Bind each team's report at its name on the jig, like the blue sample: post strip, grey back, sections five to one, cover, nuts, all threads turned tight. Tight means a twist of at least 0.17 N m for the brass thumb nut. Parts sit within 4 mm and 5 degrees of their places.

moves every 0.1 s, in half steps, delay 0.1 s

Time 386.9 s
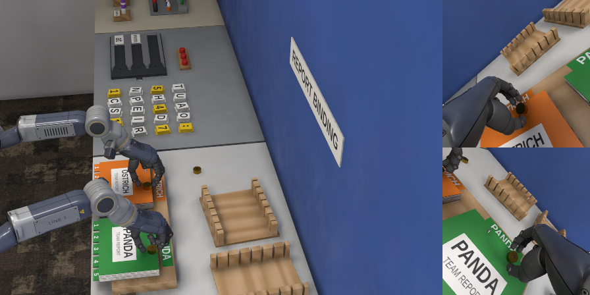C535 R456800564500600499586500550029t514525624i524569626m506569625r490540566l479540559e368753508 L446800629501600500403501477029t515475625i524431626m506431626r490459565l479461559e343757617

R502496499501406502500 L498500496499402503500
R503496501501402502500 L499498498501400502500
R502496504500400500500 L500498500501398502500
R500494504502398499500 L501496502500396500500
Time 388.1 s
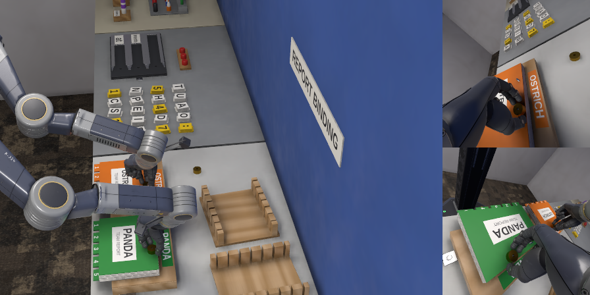C535 R456801564500600500433500574029t514525624i524569626m506569625r490540566l478539560e410727519 L447802628500600500545500411029t515475625i524431626m506431626r490460566l479461559e383729604

L498500501
R500502504t501505500i500493500m500492500 Lt500494500i500508500m500506500
R499502503499504498500m500490500 L499500503498502501500
R498500501499506498500t500505500i500493500m500495500e505494497 L497500504498504501500i500508499m500506500
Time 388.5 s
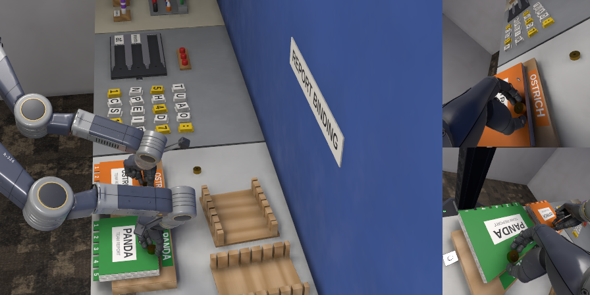C535 R457802564500600500433500575027t515526624i524568626m506568625r490540566l478539560e410727519 L447802628500600500545500411027t515474625i524432626m506432626r490460566l479461559e383729604

R497500499500506500500t500505500i499498499m500498500e504494498 L496498502499506498500i500502499m500501500
R497500499500524500500t501508498i499493498m500495498l501500499 L498498501500526500500t501483494i498511496m500508496r500500498l500500499
R497498499500560500500t503525491i497485495m500486494r500500497l501501498 L498498501500564500500t504467486i497518493m499515492r500500497l500500497e434532470
R497498499499586498500t506538481i496477491m499480489l501500497 L496498500499590498500t506457477i496524490m499521489l501500497
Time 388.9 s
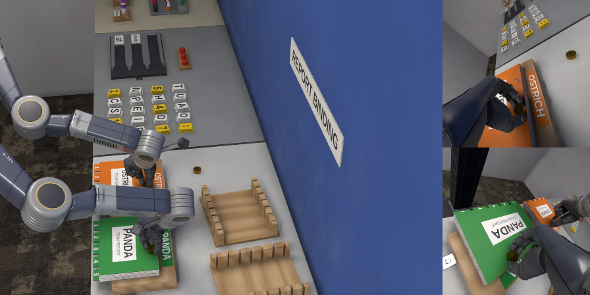C535 R457802564500600500441500581019t514530625i524564626m506563626r490540566l479539560e409728516 L447802628500600499536499407019t515470625i524437626m506436626r490460566l479461559e380730603

R496496500499594498500t507538481m499479489r500500497l501500497 L496496502501598497500t505459478r500500497
R496496502499596498500t508538481i496477491m499478489r500500497l501500497e419540448 L499496503502598499500t503460478i496524490r500500497l501499497e407554501
R500496504500596500500r500500497 L499496503500598500500t501460478i496525489
R499498503500594500500t509535483i497478492m499479490r500500497l500500498 L499496503499598498500t501461479i495523490r500500497
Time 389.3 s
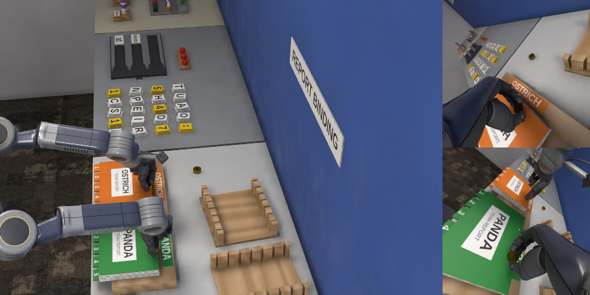C535 R456802564500600499504501600015t512532624i523562626m506562625r490540563l479539556e392737502 L447802628500600499467499405015t519468624i525438626m507438625r490460562l479461556e359742599

R499498503500592500500t509530487i498483493m498483492r500500497l500500498 L501496502499596498500t500465482i495522491m499518491r500500497l500500498
R500498500499590498500t509522492i498488496m500488495l500500498 L499496503499594498500t497469485i501521492m500514493l500500498
R498498501501590497500t509516495i498490497m503494497r500501497l500501498 L498498501499594498500t494476491i500516495m500510496r500499497l500500498
R496498502502590499500t509515495m502493497l500501498 L498498501499596498500t494475490l500499498
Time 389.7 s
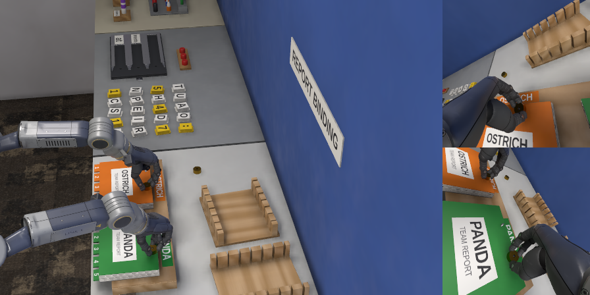C535 R456802564500600499567501574013t511532624i526561626m504560625r490540559l479539554e376745500 L447802628500600499413499450016t520469624i523438626m507438625r491460559l479460553e345752608

R496498502500590500500t509515495 L498498501499596498500t495473489m499511495
R496500502498592501500i497490497r499501499l500501499 L498498501500596500500t496474490m499510495r499499499e531512545
R497500504498594501500t510518495i496489496 L497498504500596500500l500499499
R495500504498596501500t511521493i496488495m499491496r499501499l500501499e526512554 L499498503498598501500t495473489i497516494m500511495r499498499
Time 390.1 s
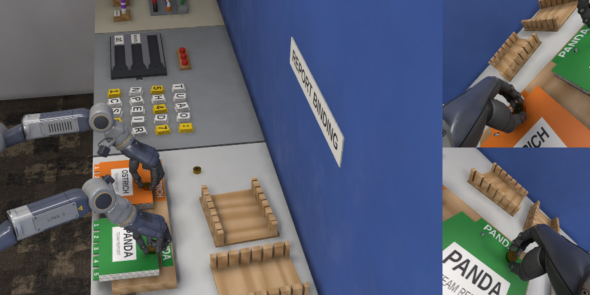C535 R457802563501600500599499516015t511531624i525561626m506560625r490541557l479540552e365757516 L447802628500600500402500519015t519469624i525438626m506439625r490459557l479459551e346758622

R494500505498596501500t514523492i497488495r500501499 L499498503498600501500
R496498506498596501500i497487495r500502499 L497498504497602499500e599470512
R496498506498596501500t515525491i497486495m500491496 L497498504497602499500t494472488i496516494
R496498511500596500500t516525491i497484494m500494497 L497498504498602501500
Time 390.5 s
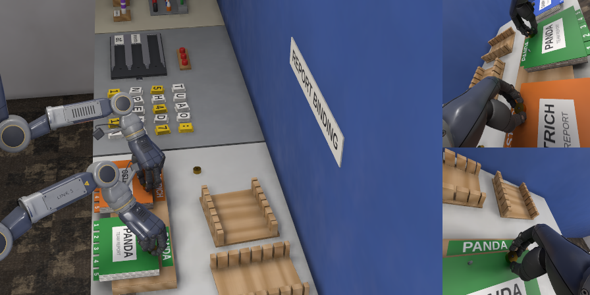C535 R456802563500600500585500448012t509532623i525561626m506557624r490542556l478541551e373758526 L447802628501600500440500580015t519469624i525438626m506439625r490458556l478458550e363755625

R499498512500596500500i497484494m500496498e587466555 L497498504499602503500
R502498513500594500500t509520493i497485495m500495498e583462562 L497498504499600503500
R504498509500594500500t509516495i497486496e574460566 L498498501500600500500
R504498509501584502500t511512497i497488497m500497499 L496498502500588500500t493472488i497518493
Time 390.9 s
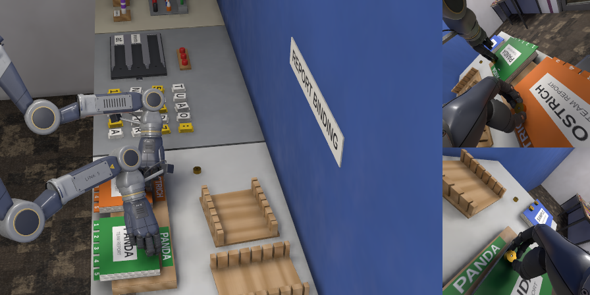C535 R455802563501600500530499405005t506537622i525561626m506554622r490543556l478541551e389752536 L447802628500600499510501599016t519469624i524437626m506439625r490457556l478458550e382745632

R504498509501548502500t512508499i498491498m500498500 L497498504500552500500
R503498510t513503500i498494498m500499500 L495498504t492471487i497519493
Rt514500502i498496499m500500501 Li497520493
Rt514498502i498497499m500501501r500500501l500500501 Lt492470486i497521492
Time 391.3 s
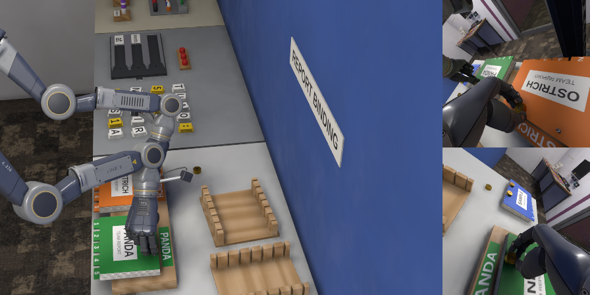C535 R456802563501600499491499400002t502539621i525558626m506555624r490543556l478541551e396748544 L447802628501600499549500587016t519469624i524436626m506439625r490457556l478458550e391739637

Rt513497503i499497499m500501501r500499502l501500502
Rr500499503l501499503
Rt512497502i499497499m500501500l500500501 L496498502501500502500t493474489i498517494m500510495
Rt511496502i499499499m500503500r500500502l500500502 Lt496489497i499507498m500504498
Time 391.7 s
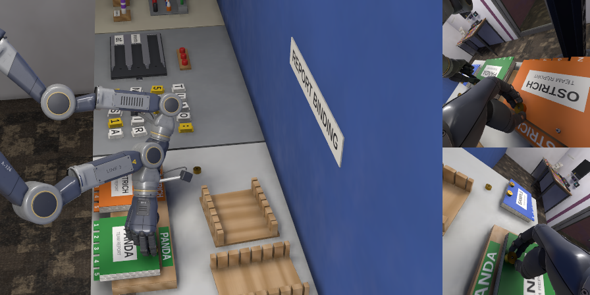C535 R456802563501600499492499400005t502538622i524559626m506556625r490542558l479541553e396748544 L447802628501600499549500587016t518468624i524436626m506439625r490457556l478458550e391739637

R504498509501496502500t511492502i499504499m500507500r500500502l500500503 L496500502501498502500t500501500i500499500m500499500
R504498507501488502500t510489503i500508500m500511501r500497504l501498506 L496500502500490500500t500502500i499498500m500498500
R501498506500480500500t511491502i500508500m500510501r500498504 L497498504500478500500t500503500i499497500m500497500
R495498504501456502500t509494501i500506500m501507501r500498504 L495498503500448500500t499504500i499497500m500496500
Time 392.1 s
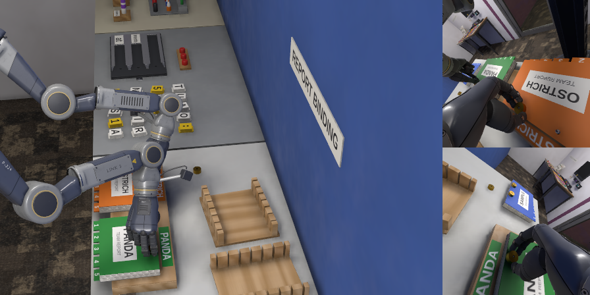C535 R457802564501600499496499400020t509529624i524564626m506563625r490542561l478540556e396748544 L447802629500600499546501589019t519470624i524434626m505437625r490457556l478458550e390739637

R492498502499428503500t504497500i500502500m500503500r500501503 L495496503500414500500t498505500i500495499m501495500r500500503l500501503e438548464
R491496500498414501500r500500502l500500501 L494494501500398500500t497504500i500497499m501495500r500501504
R494496501500412500500t499500500m500499500 L496494500500394500500m501497500r500502507l501502506
R497496499500412500500m500499500r500500501e438522446 L497496499501392502500i500501500m500499500l500501503
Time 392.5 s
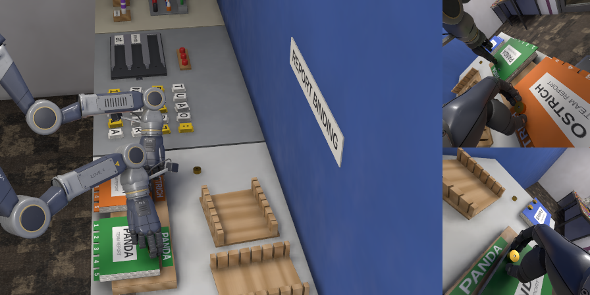C535 R456802565500600499542499409030t516524624i524569626m506570626r490540565l479539559e387753535 L447801629500600499492501600029t517474624i524430626m506432625r490458558l478459553e378748630

R500496500500412500500t499501500 L500496500501392502500t499500500r500500504e406534468
R500498500500414500500 L500498500500396500500r500500502l500500502
R499498498500416500500 L499498498500398500500r500500502e411522486
R498498496500418500500 L497498499500400500500
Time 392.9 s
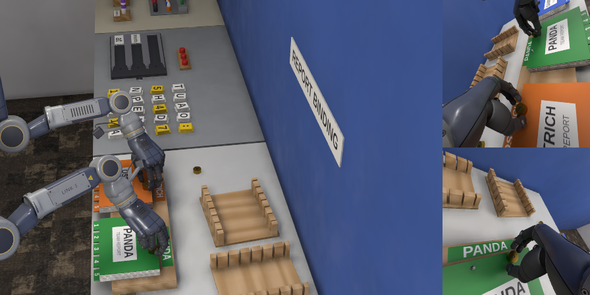C535 R456801564500600500589500454029t515524625i524569626m506569626r490540566l479539560e373758525 L447801629500600500423500564030t516475624i523431626m506431625r490459564l478460556e357757624

R496500497500420500500e465498468 L496500497500404500500r500500502l501500502e446500471
R498500496499422498500 L498500496500404500500
R500498496499420498500 L499500494500402500500e489468423
R500500496498416501500 L497502495501400502500
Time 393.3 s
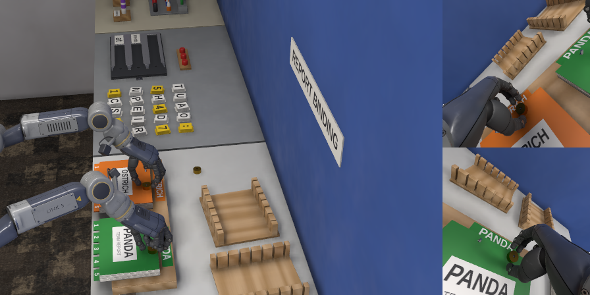C535 R456801564500600500599500513029t515525624i524569626m506569626r490540566l479539560e364758518 L447800629500600499400500495030t515475624i523431626m506431625r490459566l479461559e344757618

R498506496499416503500 L497506495499400503500
R499506498501428502500e557444434 L498508496501412502500
R500502500500458500500 L498504501503448501500
R499500503500486500500 L498498501500482500500
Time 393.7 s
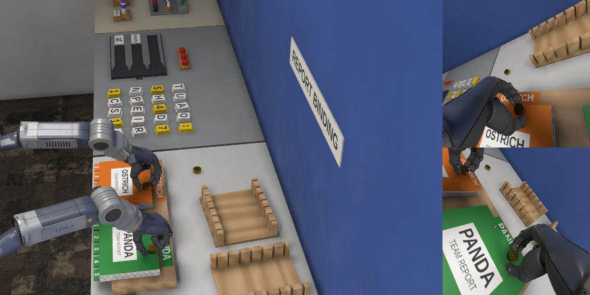C535 R456802564500600499575500567029t515525624i524569626m506569626r490540566l479539560e373748503 L446802628500600499428499431030t515475624i523431626m506431625r490459566l479461559e348747601

hold
hold
hold
hold
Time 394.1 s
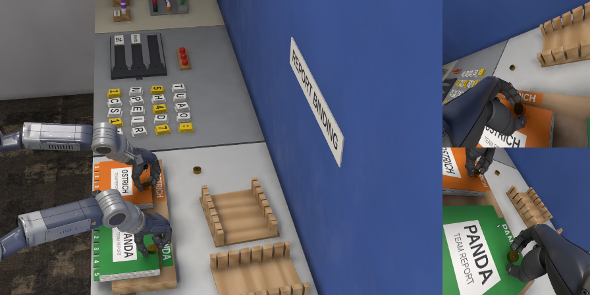C535 R456802564500600500570500571029t515525624i524568626m506569626r490540566l479539560e375746501 L446802628500600499434500425030t515475624i523431626m506431625r490459566l479461559e350746600

R499498498 L499500498
Ri500501499
hold
hold
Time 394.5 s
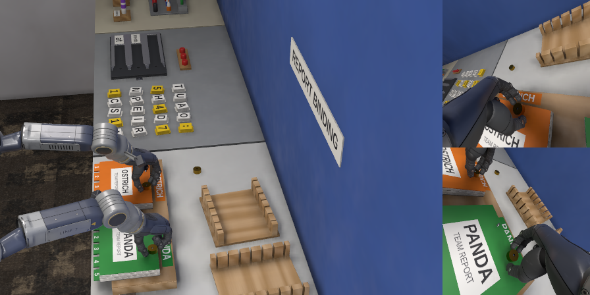C535 R456802563500600500570500571029t515525624i524569625m506569626r490540566l479539560e375746501 L447802628500600499434499425030t515475624i523431626m506431625r490459566l479461559e350746600

hold
Ri500500501
Rt500505500i500497501m500494500 Lt500496501i500506500m500505500
R497500504i500489501 L496498502502500499500t500490501m500510500
Rt500505500i500494500m500494500 Lt500491500i500506500m500505500
Rt500504500i500493500m500494500 Li500506500m500500499
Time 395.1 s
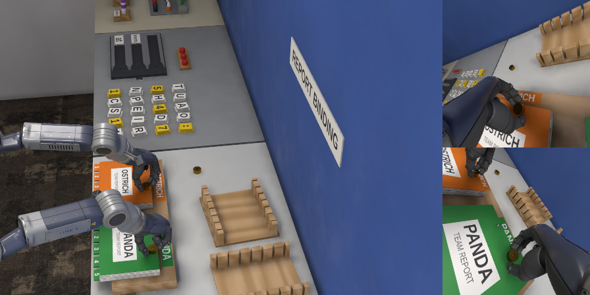C535 R456802564500600500570500571023t515528624i524566626m506565626r490540566l479539560e375746501 L447802628500600500434500425022t515472625i524435626m506434626r490459566l479461559e349746600

R496500502500502500500t501509498i499493498m500495498l500500499 L496498502500502500500t500490497i499506498m500506497r500500499
R496500502500504500500t503525491i497485495m499488494r500500497l500500498 L497498504500504500500t502476490i498513495m499514494r500500497l500500498
R496500500500508500500t505539480i496478490m499481489l501500497 L499498503500514500500t503473489i498514495m499516494
R496500500500524500500i496479491r500500497 L497498504501544502500i498514495r500500497l501500497
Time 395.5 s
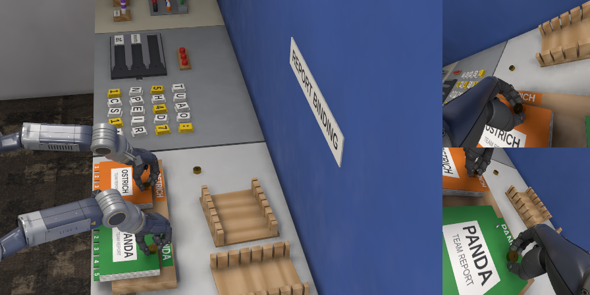C535 R456802564500600500572500570017t515530624i524562626m506562625r490540566l478539559e374747502 L446802628500600500432500426017t515468625i524437626m506436625r490459565l479460559e349746601

R496498502500540500500t505537482i496478491m500482491r500500497l501501497 L497496504500574500500t503470487i498515495m500514494r500500497
R496498502500548500500m499481491r500500497 L498496501499588498500t500470486i497515494l501499498
R498498501500548500500t508536483i496479492l500500498 L497496499499592498500t497469486i497517494r500500497l500500498
R498498501498548501500t511534485i497482493m498482492r500500497l500500498 L499496498500592500500t494467484i496519492m501513493l500500498
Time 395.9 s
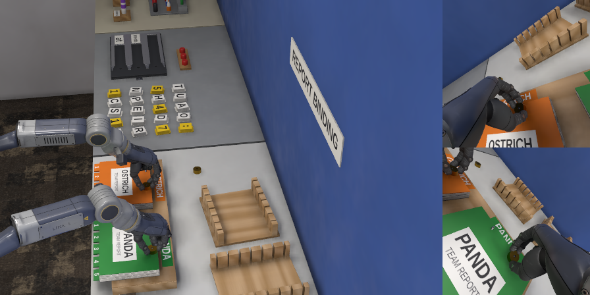C535 R456802564500600501587499549015t510532624i523560625m507562625r490540561l479540556e368752508 L446802629500600500406500465014t523467624i524437626m505440624r490459562l479460556e344753609

R499498498498548501500t513530488i498485495m500484493l500500498 L501496497500592500500t490465482i497523490m501513493r500500497l500500498
R499498498499548498500t515527489i499487495m501485493r500501497l500501498e489516541 L500494496497594499500t486466482i497525489l500499498e545504534
R499498498499550498500t516524491i498490496m500486494l500501498 L499492494497594499500t481469484i497524490m501508495r500499497l500499498
R497498499500550500500t516522493i497492497m499488495l500501498 L496494491498594501500t477472486i497521492m500506496
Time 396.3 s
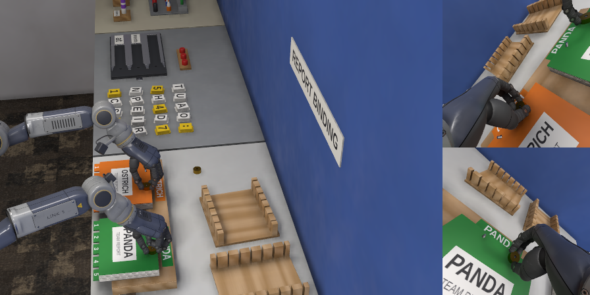C535 R456802564500600500599500516014t506532623i524558625m506563626r490540559l479540553e364758517 L447802630500600501405499531007t534462622i524434626m505445623r490460559l479460553e348758622

R496498500500544500500t517520494i497493497m499489495r499501498 L494494492498586501500t485475489i497520493m500506496l500499499
R497498499500526500500t517519494l500501499 L492494493496554502500t485480492i501520494m500503497r500499499l500499499
Ri498492497r500501499 Lt484483493i502520494m500501499
Rt517522493i497491497m499488495r500502499 L491496491497508504500t483485495i502521494m500500501r500499499
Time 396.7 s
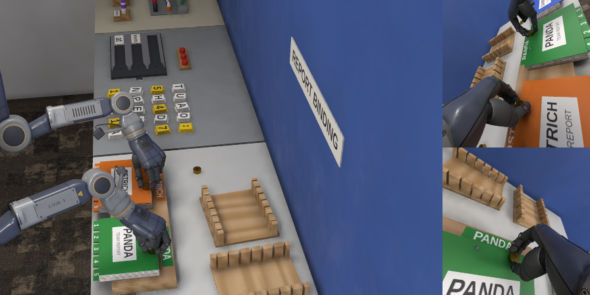C535 R456802564500600500599500487015t508531624i524559625m506562625r490542556l478541551e364759523 L447802630502600501435500576000t537456619i519432626m505451619r490459557l478458551e360756624

Rt514527490i497487496m499486494 Lt484489497i499519495r499499499
Rt514530488i496485495m499484493 Lt484491498i499517495m501497502
R496498502t509523492i497489496m500489495 Lt489495499i499511497m500497502r500499500
Rt502507499i499497499m501498499r500499500 L490502494499498503500t496498499i499503499m500499500r501500500
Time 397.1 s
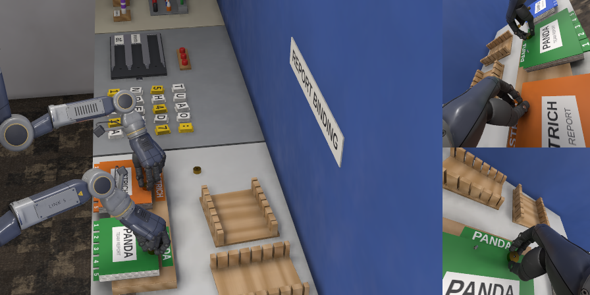C535 R456802564500600500599500486015t513530624i525560626m505561625r490543556l478542551e364759523 L447801629501600500437501578000t535455620i524435627m505452620r490457556l478458551e362755624

R496500502500496500500t498499500i500501500m501502501 L490502494501496502500t500501500i499499500
R496500502500486500500t498498500i500502500m500503500 L490502494501488502500t500502500i499498500m500497500e492500488
R496500500500476500500t499497500i500503500m500504500 L492502493499474503500t500504500i499497499m500496500
R495498498500462500500t500496499i500505499m500505499e498494474 L492500493499450503500t499507501i499496499m500493501r500501501
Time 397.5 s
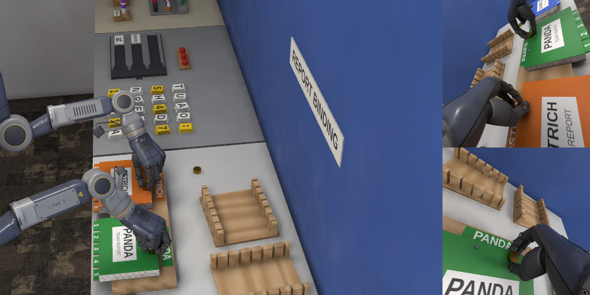C535 R456802564500600500600500491019t512528624i524562626m505563626r490542556l478542551e364759522 L447801629501600501434500575000t536455619i523432627m505451620r491457556l478458551e360755624

R496496497500450500500t502494500i500507500m501506500r500500503l500500503 L492498493499428503500t492517504i500494499m501484504r499501502l500501501
R498494496500446500500t503496500i500505500m501503500r500499504l501498505 L494498492498420501500t484520505i501498499m501480505r499502506l501502505
R498494496500446500500t502499500r500498507l500499503 L496498491500418500500t482519504i501502500m502478506l500502504e448502481
R498494496500446500500t501501500r500500504l501498505 L497498495500416500500t487507502m502484504r500501503l501502506e463492465
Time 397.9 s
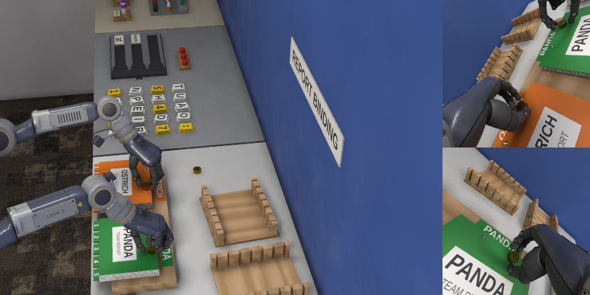C535 R456801564500600500597500525031t514523624i524568626m506569625r490542558l478541553e365757515 L446801629500600500407500537022t529470623i522427626m505438622r490459558l478459552e349758622

R499496498500444500500i499500500r500500504 L499496498500416500500t494500500m501498501r500500502
R498502501500444500500r500500502l501499504 L498502501500416500500i501501500m500505500r500500502l501500504
R499504503502450499500r500500502l500500502e541460460 L498508501502424499500t499498500l500500502
R497502504502470499500r500500502 L496506500502454499500r500500502
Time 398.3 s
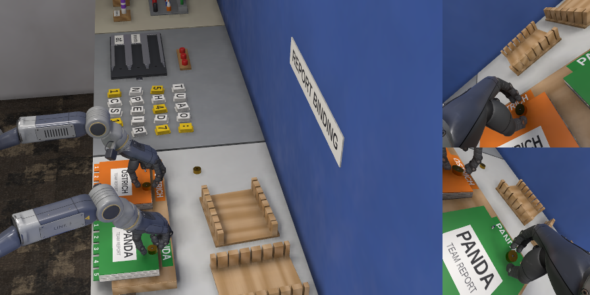C535 R456801563500600499578501562030t514524624i524569626m506569625r490541564l479539558e372749504 L446801628500600500403500476032t516476624i523431626m507427626r490460563l479461558e344755613

Rr500500502 Lr500500502
L495500503r500500502
Rr500499501
hold
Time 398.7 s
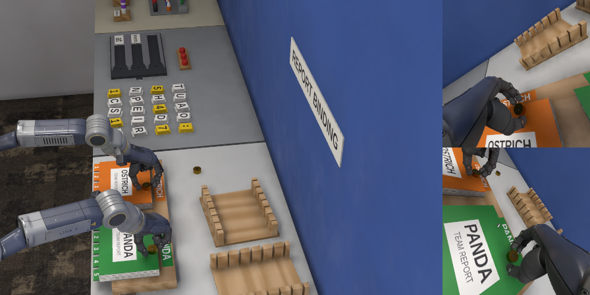C535 R456802564501600500569500572030t515524624i523569626m506569625r490541566l478539559e375746501 L446801628500600500410500457030t516476624i524431626m506431626r490460565l478461559e344752608

hold
R498498501 L498500501
L497500504
hold
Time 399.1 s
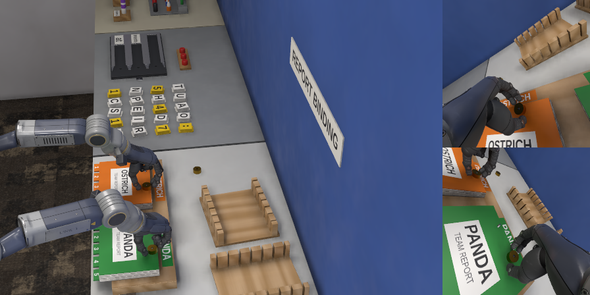C535 R456802564500600500570500572030t515524624i523569626m506569625r490540566l478539559e375746501 L446802628500600500410500457030t516476624i524431626m506431626r490460566l478461559e344752608

hold
hold
Ri500498499m500499500 Lt499499500i500502500m500501500
R498500501500502500500t500508500i500494499m500491500 L497500499t499491500i500506500m500506500
R498502501t500510500i500494500m500495500 L497502499498502501500t500490500i500506500
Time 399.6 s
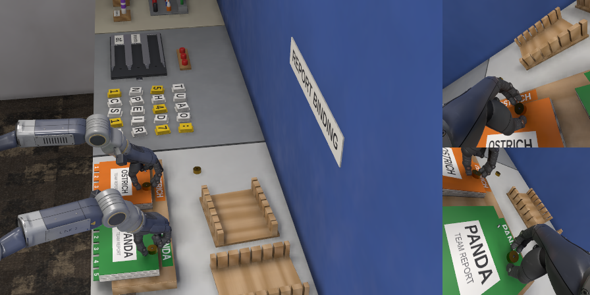C535 R456801564500600500570500572030t515524624i523568626m506569625r490540566l478539559e375746501 L446802628500600500410500457030t515475624i524431626m506431626r490460566l478461559e344752608

R498502501500504500500m500495500 Lt500495500i500506500m500506500
Rt501500500i500501500 L499500503500502500500i500502499m500501499
R498500501500504500500t502515495i499493497m500490496r500500498l500500499 L499500503500504500500t502483494i498510497m499509496r500500499l500500499
R498500501500510500500t504531486i498485494m499483492r500500497l500500497 L498500501500510500500t504468486i497516494m499515493r500500497l501500497
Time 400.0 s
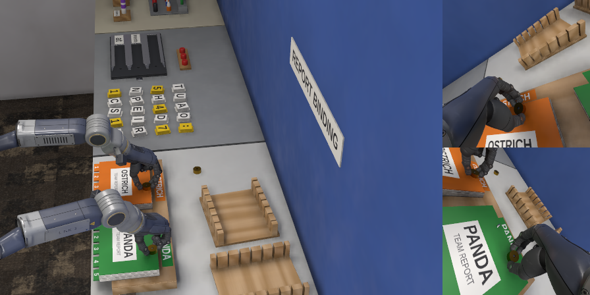C535 R456802564500600500571500570020t514529625i524564626m506564626r490540566l478539559e374747502 L446802628500600500409500458020t515470625i524436626m507435626r490460566l478461559e344752608

R498498501500536500500t506542477i497478491m499478488l501500497 L498500501499536498500t506457477i496522491m499521490
R496498502500564500500t505541478r500500497 L497498504499564498500i496522491r500500497l501499497
R497498504500578500500m497477489r500500497l501501498 L499498503499578498500t505458477i496523490m499520490r500500497l501499497
R495498504498580501500m493476488l501501498 L500498500500580500500e523514542
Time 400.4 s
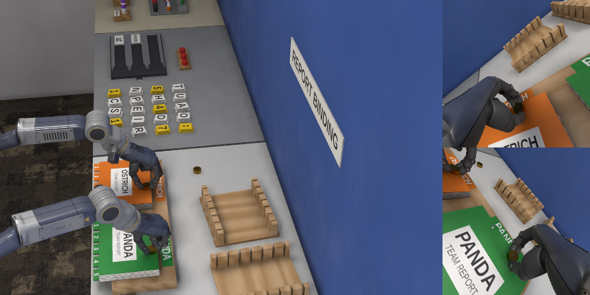C535 R456802563500600500583500555016t515532624i524562625m510564625r490540564l479539557e368752507 L446802628500600500403500476016t516468624i523437625m507437625r490460563l479461557e343756615

R496498502498580501500t511540479i496483493r500500497l500500498 L499498498498582501500t499460478m499517491r500500497l500500498
R499498498500574500500t516537482i496486494m494476488r500500497l500500498e509514547 L498498496497576499500t495462480m499516492r500499497l500500498
R498498496499548498500t520534484i497489496l500500498 L496498495499548498500t491464481m500513493l500500498
R497496495t523531486i498492497m496478490r500501497l500501498 L495496494499518498500t487465482r500499498l500499498
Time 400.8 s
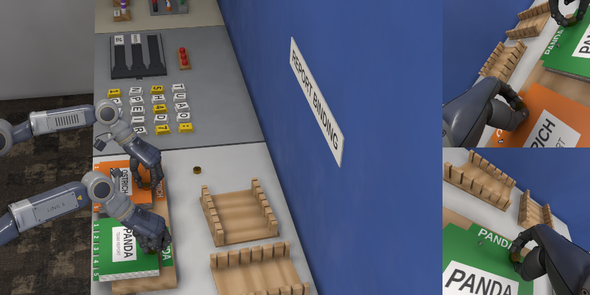C535 R456802565500600501600500494012t502534622i524557623m509564626r490540560l479540554e364759522 L447802629500600500408500540012t528465623i519435625m506442624r490460559l479460554e350758623

Rt524530487i498493497m499480490l500501498 Lt485466483m501510494r500499498
Rt525529488i498493497m500480490 Lt484467483i502525490
Rt516522493i498495498m500485493 Lt489473488i502521493m500508496
Rt506508498i499497499m499495498 Lt495491498i500507499m500503499r500500501
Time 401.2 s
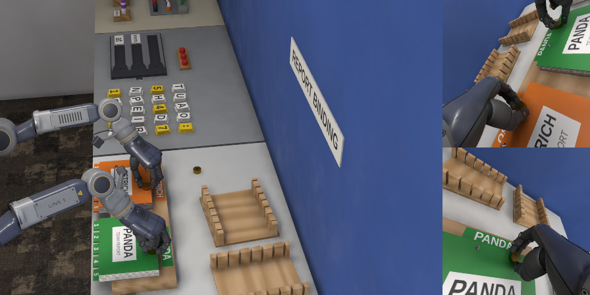C535 R456802565501600500599499486014t504533622i524558624m506566627r491541557l479541552e364759523 L447802629501600500412501547012t527465623i519435626m505442624r490458557l479459552e351758623

R498498496501498502500t497500499i500499500m499501500r500500501l500500501 L496498491499498503500t501500500i498500500m500499500
R498498496501490502500t498498500i500501500m499502500 L496498493499488503500t500502500i499499500m500498500
R497498495498478501500t499497500i500502500m500503500 L495498494500484500500t500503499i499497499m500496499
R497498495498452501500t500496500i500504500m500505500 L496498495500492500500t500504499i499496499m500496499
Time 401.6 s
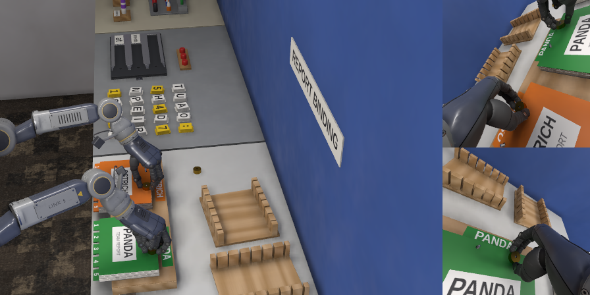C535 R456802565500600501599500490017t503531622i525560624m506567627r491541558l478541552e364759522 L447802629500600499410500543015t528467624i519433626m505441624r490459558l479459552e350758623

R497496495500430500500t506493501i500508500m500503499r500500503l501498503e509480445 L496498497500502500500t494507500i501495499m501492500r500500502l500501504
R496496497502420499500t509495502i499509501m500501499r500500504l500499503 L498498496500508500500t491506501i503497500m501492501l500501503
R497498499502416499500t509497502m501499499l500500504 L499498498500508500500t490504501i503501500m502492501r500501506l500501506
R496498502500416500500t506499501i499501501l500500503 L498496501500508500500t493502501i503503500m501498501
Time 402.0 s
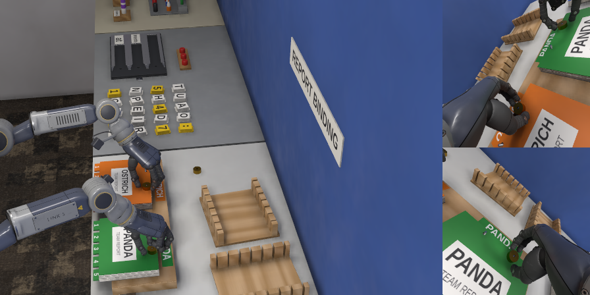C535 R456802564500600500594500534029t508525623i524568625m506570626r491540560l479540554e366755512 L446802628500600499410500543028t523473623i520428625m505433624r490459559l478460554e350758623

R495498504500422500500t504500500r499500502 L499498503500508500500t496501501r500501505l501501504
R495496504502452499500m500499500l500500502 Ll500500502
R497496504502482499500r500500502l500500502 L496498502500502500500t499500500m500501500
Rr500500502 Lt499500500l500500501
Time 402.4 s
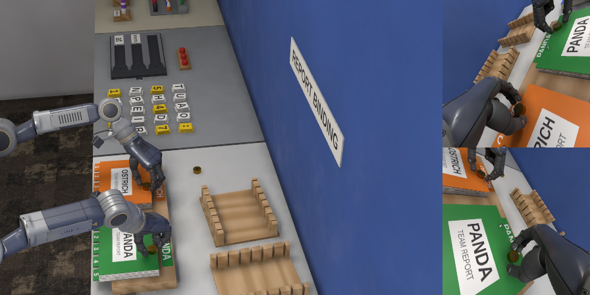C535 R456802564500600499565500576030t514525624i524569626m507570625r490540563l478540558e376745500 L447802628500600500412500547030t516475624i523431625m506430625r490460565l479461559e351758623

Rr500500502 L496498502
R497500499t500503500i500495500m500495500r500500502l501499501 Lr500500501
R497502499501502502500t500510500
R497504499i500494500m500494500
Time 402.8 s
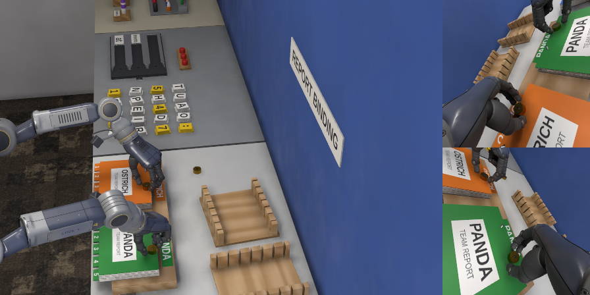C535 R456801564500600500563500577028t515525624i524568626m506568626r490540565l478540559e376745500 L446801628500600500412500548030t515475624i523431625m506431625r490460566l479461560e351758623

R496502502500502500500t500504501i500494500m500499500
R496500502t501506498i500496499m500495498
R496500502500504500500t503523491i498488496m499487494r500500498l500500498
R498500501500512500500t505536482i497483492m499480490r500500497
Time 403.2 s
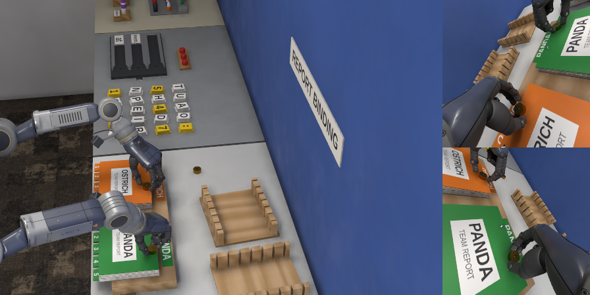C535 R456802564500600500565500576019t514530625i524562626m506565626r490540566l479539560e376745500 L446801628500600500412500548030t515475624i523431625m506431625r490460566l479461560e351758623

R498498501500540500500t505533484i497484493m499482491l501500497
R500498500500572500500t504530487i498485494m499483493r500500497
R501498497499590498500t507534485i497484494m499480492r500500497l501501497
R504498494497596499500t509537481i497483493m499477490
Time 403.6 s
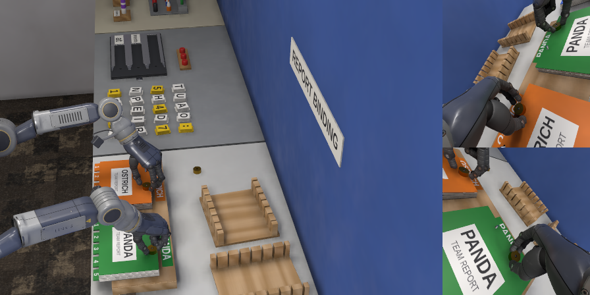C535 R455802564499600501584500554015t512532623i524560624m506565625r490540563l479539557e370751506 L446802628500600500412500548030t515475624i523431625m506431625r490460566l479461560e351758623

R502498490498598501500t510540478i497484493m499474487r500500497l500500498e482534578
R500500487497594499500t512538480i497487494m497474487l500500498e508514554
R501498484497564499500t516534483i497490496m496476489r500501497l500500498e518504527
Rt518532485i497493497m500477489l500501498
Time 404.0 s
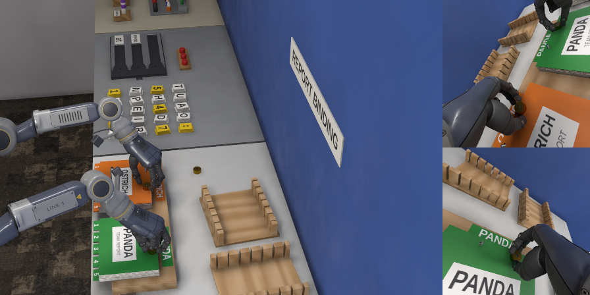C535 R455802566500600502599500488012t505535622i524555623m505568627r490540560l479540554e364759522 L446802629500600499412500548030t515475624i523431625m506431625r490460566l479461560e351758623

Rt519531486i499494498m500477490r500501498l500501498
Rt518529488i498494498m500478490r499501498
R499498480496504502500t503518492i499496498m500481492
R497500484496502502500t492494503i499499499m500494498r500500501
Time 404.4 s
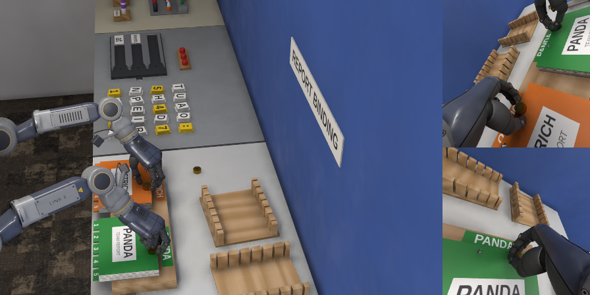C535 R456802566501600502598499478000t525550618i523555624m505567627r490541557l479541552e365759523 L446802629500600499412500548030t515475624i523431625m506431625r490460566l479461560e351758623

R494500487496498502500t490484506i500499500m499504501l500500501
R494500487497490504500t490483506i500501500m499506501
R494500487499480503500t490482506i500502500m499507501
R492502488498456501500t490481505i500503499m499507500
